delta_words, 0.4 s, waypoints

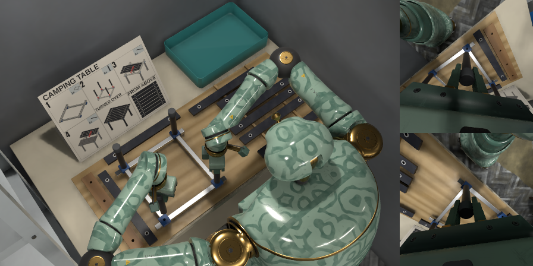R 13 1383 680, 0 100 0, 1 0 -100, 25. L -161 1335 554, 0 100 0, -98 0 20, 25. Base. Camera 1557, -3 86 50, 100 3 0

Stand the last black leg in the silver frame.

R up 1 tipaway 0 close 10 L left 3 down 33 near 10 tipaway 0 close 10 B500500500
